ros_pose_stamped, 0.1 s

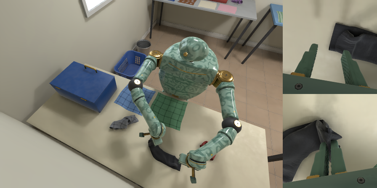R 606 -33 65, 0 0 -100, -73 -69 0, 6. L 661 192 71, 0 -1 -100, 6 -100 1, 42. Base. Camera 858 -20 960, -51 -23 -83, -42 91 1
right_pose: {position: {x: 0.6063, y: -0.0328, z: 0.0649}, orientation: {x: 0.918, y: -0.396, z: 0.002, w: 0.001}}
right_gripper: {position: 0.0062}
left_pose: {position: {x: 0.6613, y: 0.1918, z: 0.0705}, orientation: {x: 1.000, y: 0.029, z: -0.001, w: 0.003}}
left_gripper: {position: 0.0425}
base: {forward: 0.0000, left: 0.0000, turn_left: 0.000}

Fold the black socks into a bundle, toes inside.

right_pose: {position: {x: 0.6206, y: -0.0184, z: 0.0672}, orientation: {x: 0.932, y: -0.364, z: 0.002, w: 0.001}}
right_gripper: {position: 0.0049}
left_pose: {position: {x: 0.6613, y: 0.1914, z: 0.0702}, orientation: {x: 1.000, y: 0.029, z: -0.001, w: 0.004}}
base: {forward: -0.0001, left: 0.0000, turn_left: 0.000}
